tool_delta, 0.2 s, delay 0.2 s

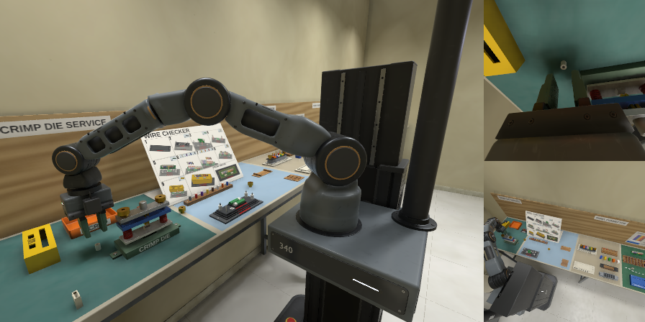R -391 301 501, 0 100 0, 67 0 74, 26. Base. Camera 366, -1 26 97, 100 3 0

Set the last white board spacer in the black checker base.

R501501507500500499500
